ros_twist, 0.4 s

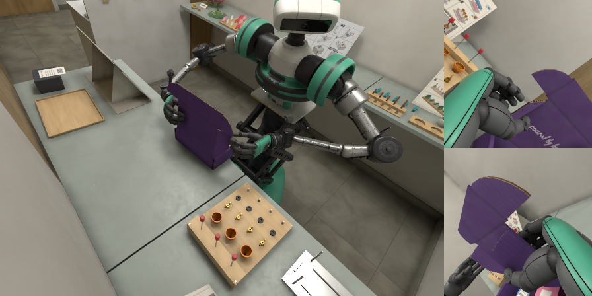R 497 -119 985, -27 96 -4, 94 27 20, 39, tips 16 20 124, 21 73 125, 4 73 125, -13 74 121, -28 76 110. L 444 110 1001, 56 -83 1, -83 -56 -7, 26, tips 15 -26 124, 21 -67 126, 4 -67 125, -12 -68 121, -27 -70 109. Base. Camera 912 479 1574, -51 -46 -73, -75 66 11

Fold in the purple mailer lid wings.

right_twist: {linear: {x: 0.000, y: 0.000, z: 0.000}, angular: {x: 0.00, y: 0.00, z: 0.00}}
right_gripper: {position: 0.037}
right_thumb: {thumb_x: 0.000, thumb_y: 0.000, thumb_z: 0.000}
right_index: {index_x: 0.000, index_y: 0.000, index_z: 0.000}
right_middle: {middle_x: 0.000, middle_y: 0.000, middle_z: 0.000}
right_ring: {ring_x: 0.000, ring_y: 0.000, ring_z: 0.000}
right_little: {little_x: 0.000, little_y: 0.000, little_z: 0.000}
left_twist: {linear: {x: 0.042, y: -0.043, z: 0.005}, angular: {x: -0.01, y: 0.01, z: 0.13}}
left_gripper: {position: 0.025}
left_thumb: {thumb_x: 0.000, thumb_y: 0.000, thumb_z: 0.000}
left_index: {index_x: 0.000, index_y: 0.000, index_z: 0.000}
left_middle: {middle_x: 0.000, middle_y: 0.000, middle_z: 0.000}
left_ring: {ring_x: 0.000, ring_y: 0.000, ring_z: 0.000}
left_little: {little_x: 0.000, little_y: 0.000, little_z: 0.000}
cmd_vel: {linear: {x: 0.000, y: 0.000}, angular: {z: 0.000}}
